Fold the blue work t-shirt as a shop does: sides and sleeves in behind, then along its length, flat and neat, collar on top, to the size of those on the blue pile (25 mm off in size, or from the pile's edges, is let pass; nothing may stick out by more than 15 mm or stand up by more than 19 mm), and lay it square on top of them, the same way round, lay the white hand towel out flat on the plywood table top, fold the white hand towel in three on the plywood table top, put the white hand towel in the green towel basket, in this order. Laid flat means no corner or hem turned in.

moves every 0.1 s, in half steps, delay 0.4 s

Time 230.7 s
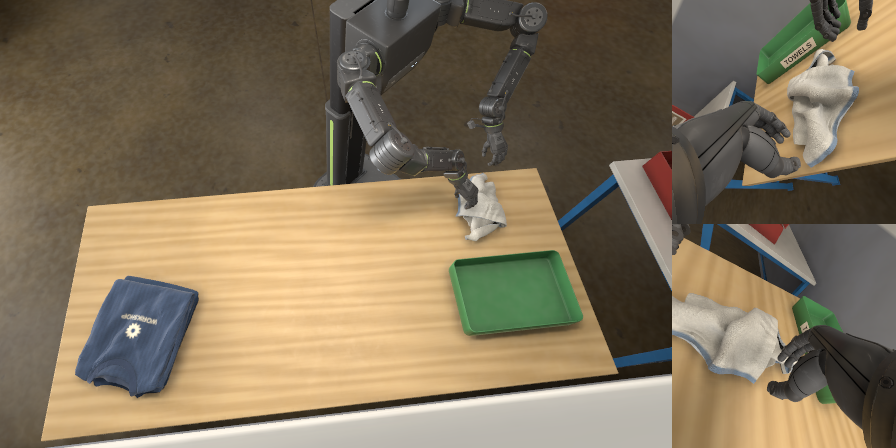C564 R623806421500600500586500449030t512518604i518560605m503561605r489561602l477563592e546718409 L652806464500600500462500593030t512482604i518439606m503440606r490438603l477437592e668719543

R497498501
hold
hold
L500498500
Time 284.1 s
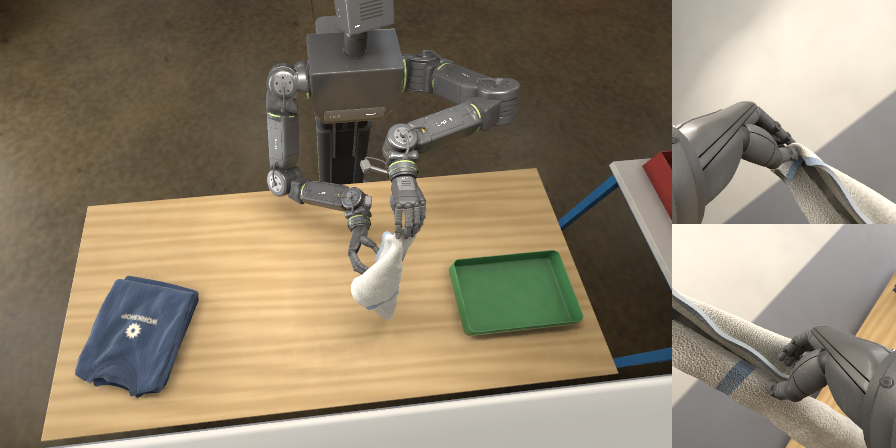C564 R532740336565500424424500435032t513517605i518562605m504562605r489562602l477564592e465772423 L539683333502567425498575567001t513471605i518458606m502458607r488459604l477461592e604677419

hold
hold
hold
hold
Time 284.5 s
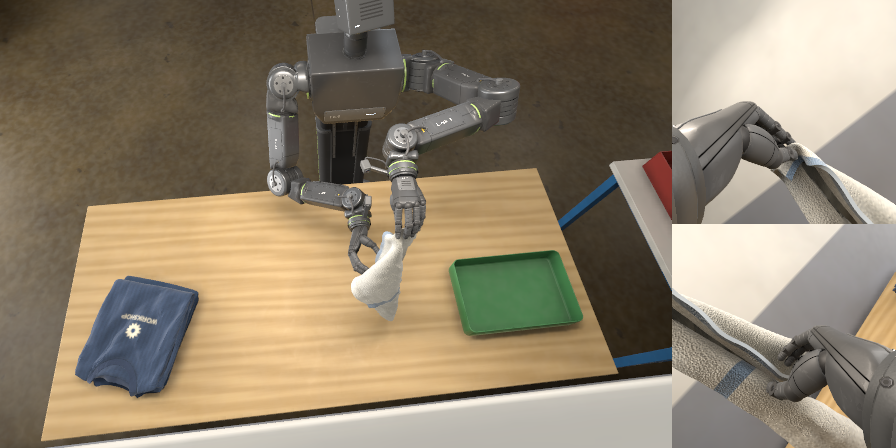C564 R532740336565500424424500435032t513517605i518562605m504562605r489562602l477564592e465772423 L539683333502567425498575567001t513471605i518458606m502458607r488459604l477461592e604677419

hold
hold
hold
hold
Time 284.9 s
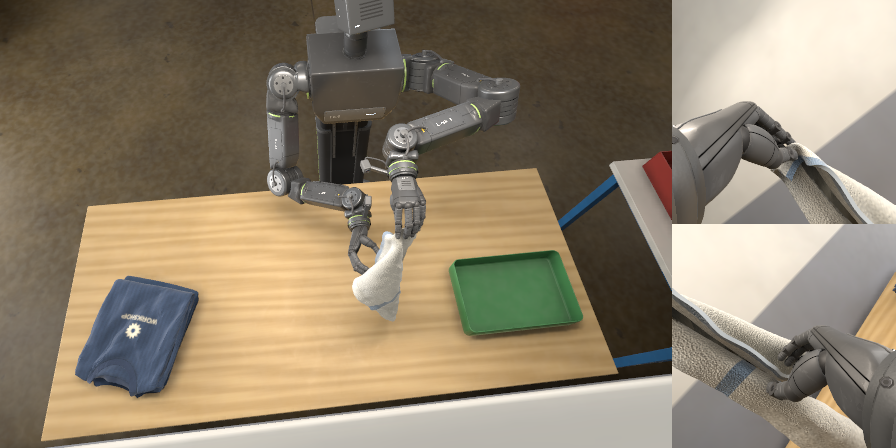C564 R532740336565500424424500435032t513517605i518562605m504562605r489562602l477564592e465772423 L539683333502567425498575567001t513471605i518458606m502458607r488459604l477461592e604677419

hold
hold
hold
hold
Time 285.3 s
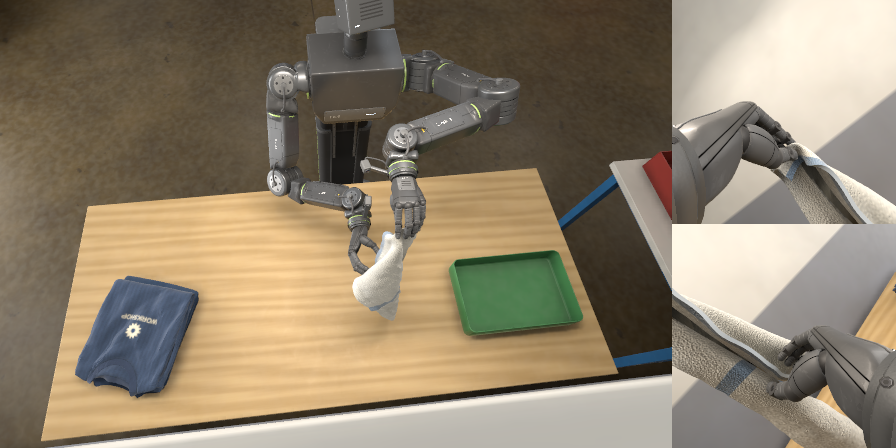C564 R532740336565500424424500435032t513517605i518562605m504562605r489562602l477564592e465772423 L539683333502567425498575567001t513471605i518458606m502458607r488459604l477461592e604677419

hold
hold
Rt500502500i500498500m500499500r500499500l500499500
R497500501t500505500i500494500m500495500r500495500l500495500
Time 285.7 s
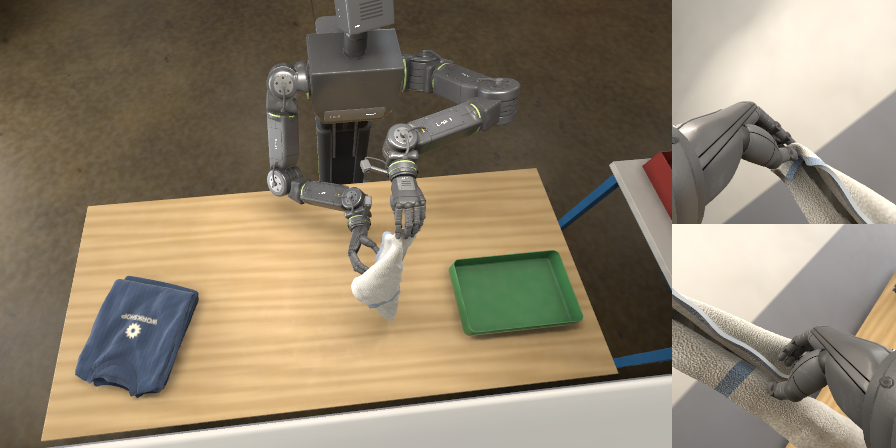C564 R532740336565500424424500435032t513517605i518562605m504562605r489562602l477564592e465772423 L539683333502567425498575567001t513471605i518458606m502458607r488459604l477461592e604677419

Rt500505500
R498498499t500505500i500494500m500495500r500495500l500495500
R500498500t500505500i500494500m500495500r500495500l500495500
R503498499t500504500i500494500m500495500r500495500l500495500
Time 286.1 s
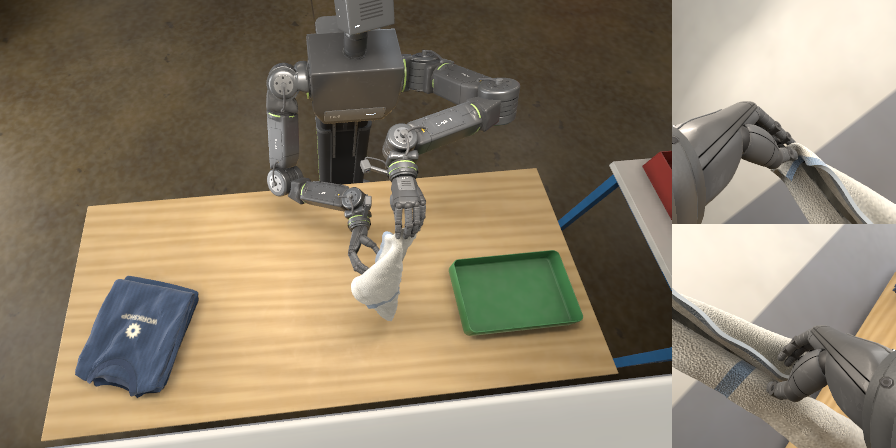C564 R532740336565500424424500435026t513520605i518558606m504559605r489560602l476561592e465772423 L539683333502567425498575567001t513471605i518458606m502458607r488459604l477461592e604677419

R503498499t500504500i500494500m500495500r500495500l501494500
R504498497t500505500i500494500m500495500r500495500l501494500
R504498497t500505500i500494500m500495500r500495500l500494500
Rt500505500i500494500m500495500r500495500l500495500
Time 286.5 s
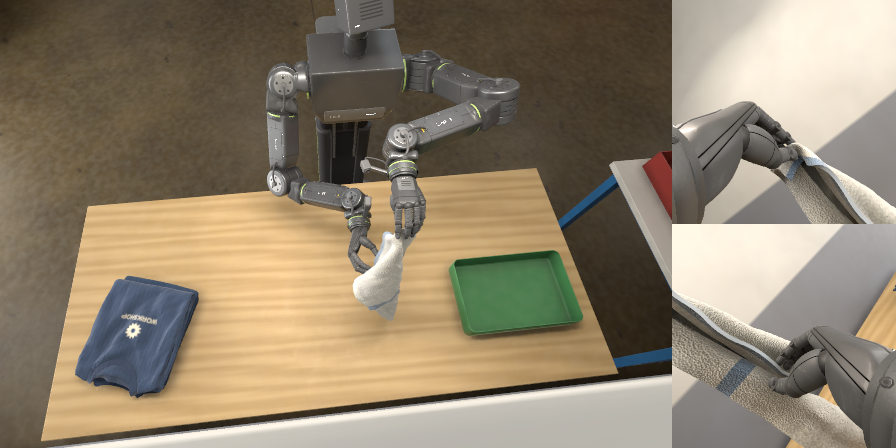C564 R532740336565500424424500435015t513525605i518552606m504554605r490554602l476556592e465771423 L539683333502567425498575567001t513471605i518458606m502458607r488459604l477461592e604677419

R502498501t500505500i500493499m500495500r500495500l500494500
Rt500505500i500493498m500495500r500495500l500494500
Rt499507500m500495500r500495500l500494500
Rt500505499m500494499r500495500l500495500
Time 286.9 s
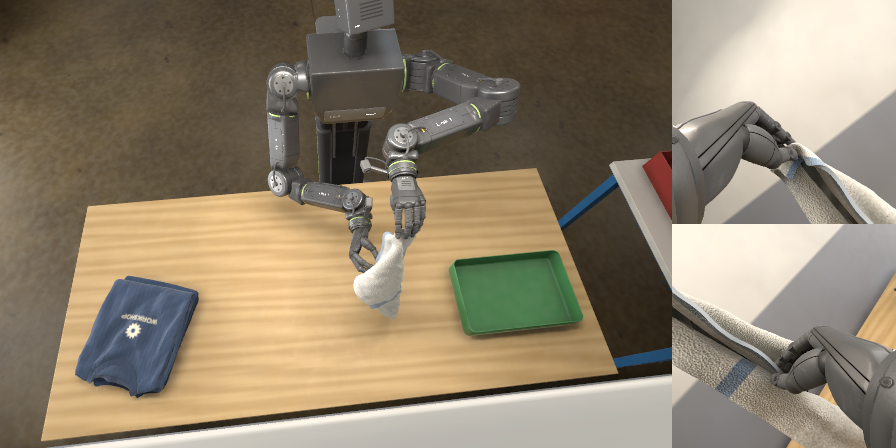C564 R533740335565500424424500435004t513530605i518546606m504548605r489548602l477548592e466771422 L539683333502567425498575567001t513471605i518458606m502458607r488459604l477461592e604677419

Rt500504499m500493499r500494500
Rt501515496i499494498m500496498
Rt503530487i498487494m500493495
Rt505543477i497479490m501489493
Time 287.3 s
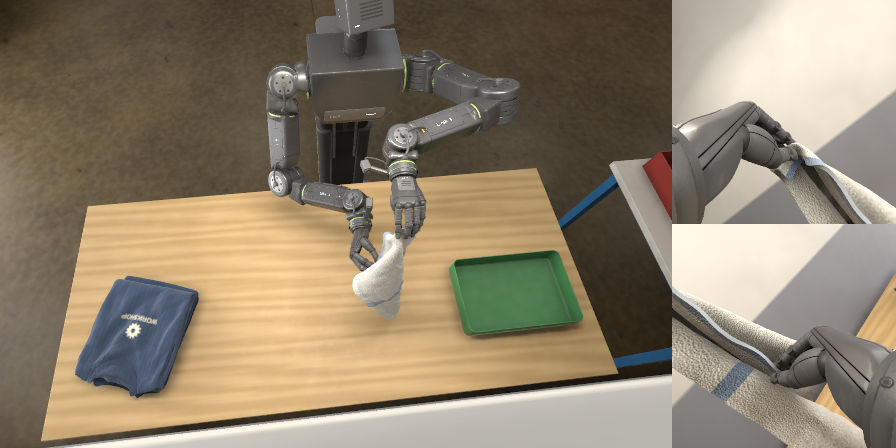C564 R533740335565500424424500435001t513530606i518543606m504545607r489542602l476541592e466771422 L539683333502567425498575567001t513471605i518458606m502458607r488459604l477461592e604677419

Rt506544473i497477487m501486492
Rt506542474
hold
hold
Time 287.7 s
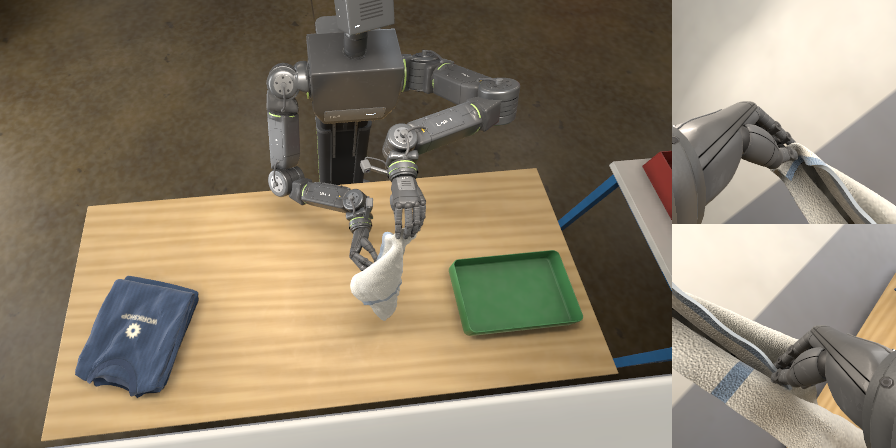C564 R533740335565500424424500435000t513533605i518543606m502545606r489538602l476540592e466771422 L539683333502567425498575567001t513471605i518458606m502458607r488459604l477461592e604677419

hold
Ri497475487
hold
hold
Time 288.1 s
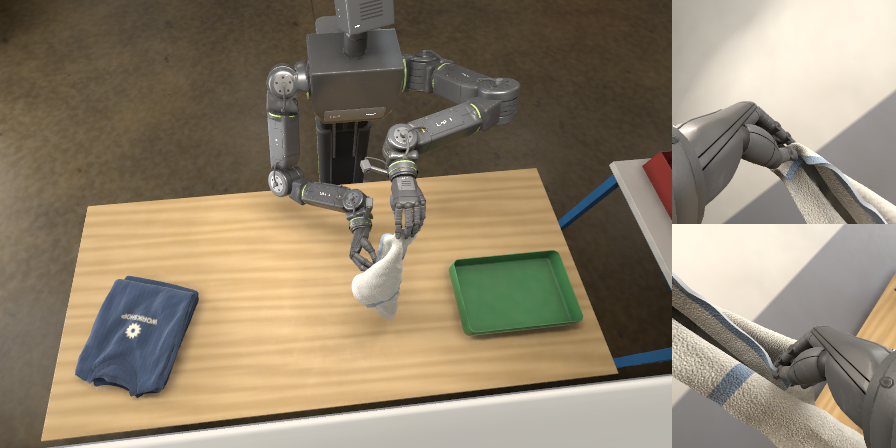C564 R533740335565500424424500435000t514536605i518545606m504545607r489538602l476540592e466771422 L539683333502567425498575567001t513471605i518458606m502458607r488459604l477461592e604677419

hold
hold
hold
hold
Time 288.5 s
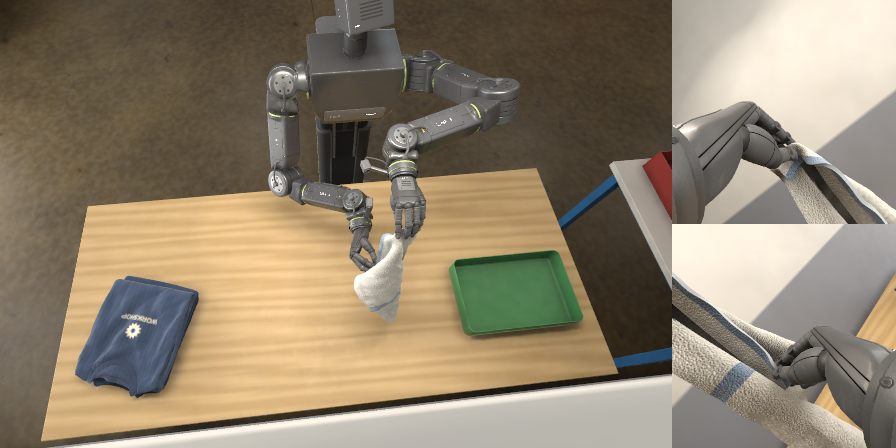C564 R533740335565500424424500435000t514536605i518544606m504545607r489538602l476540592e466771422 L539683333502567425498575567001t513471605i518458606m502458607r488459604l477461592e604677419

hold
hold
hold
hold
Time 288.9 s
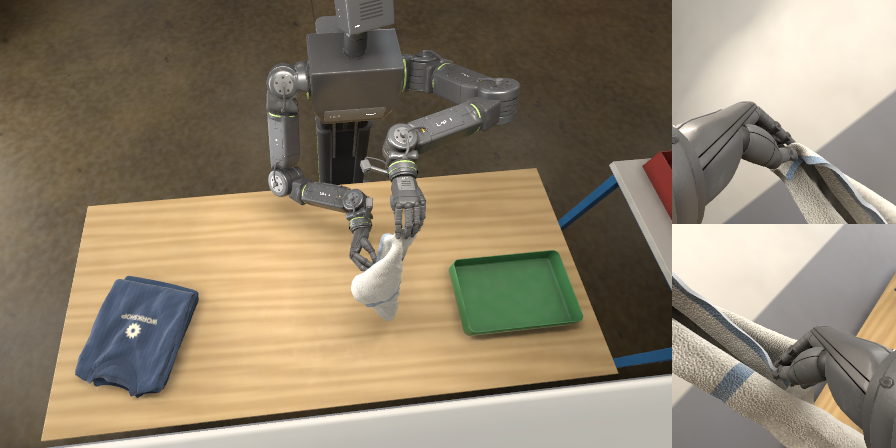C564 R533740335565500424424500435000t514536605i518544606m504545607r489538602l476540592e466771422 L539683333502567425498575567001t513471605i518458606m502458607r488459604l477461592e604677419

hold
hold
hold
hold
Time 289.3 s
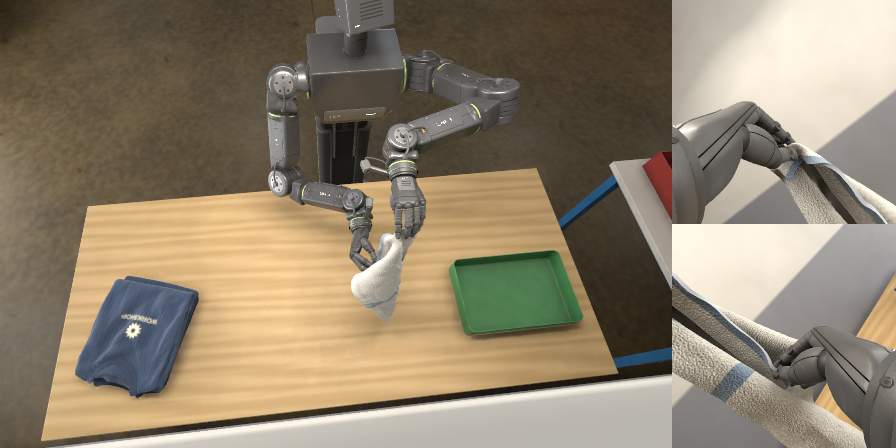C564 R533740335565500424424500435000t514536605i518544606m504545607r489538602l476540592e466771422 L539683333502567425498575567001t513471605i518458606m502458607r488459604l477461592e604677419

hold
hold
hold
hold
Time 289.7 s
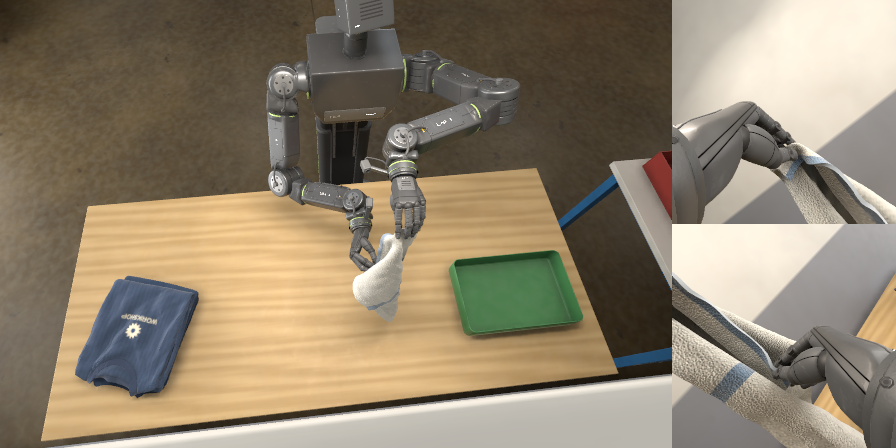C564 R533740335565500424424500435000t514536605i518544606m504545607r489538602l476540592e466771422 L539683333502567425498575567001t513471605i518458606m502458607r488459604l477461592e604677419

hold
hold
hold
hold
hold
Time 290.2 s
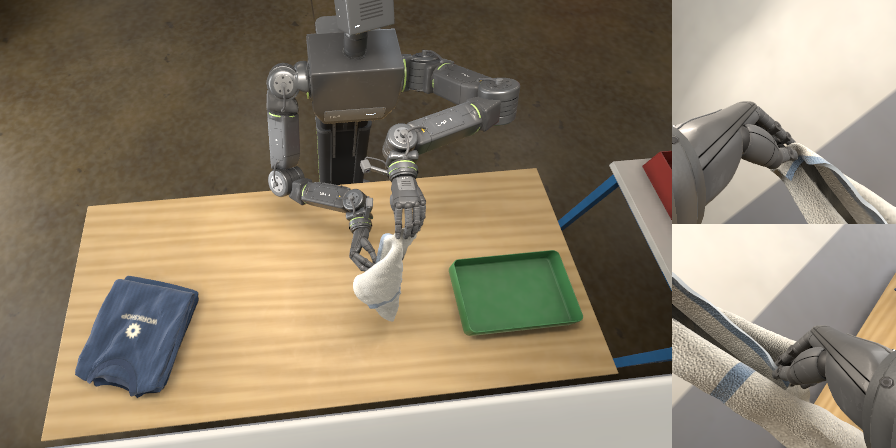C564 R533740335565500424424500435000t514536605i518544606m504545607r489538602l476540592e466771422 L539683333502567425498575567001t513471605i518458606m502458607r488459604l477461592e604677419

hold
hold
hold
hold
